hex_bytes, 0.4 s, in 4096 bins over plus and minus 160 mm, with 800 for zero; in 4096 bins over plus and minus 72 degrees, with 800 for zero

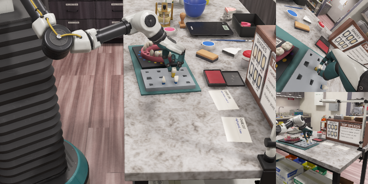R 144 643 1175, 5 100 -5, 100 -5 8, 5, tips 15 32 124, 15 61 125, 7 44 67, -9 40 59, -21 39 53. Base. Camera 706, 1 54 84, 100 -1 0

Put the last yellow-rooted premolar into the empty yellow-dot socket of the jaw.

8847FD5978037FB864FFF80C80F7FF80080080080280F7D87F480C7FA80080D7F4800800800
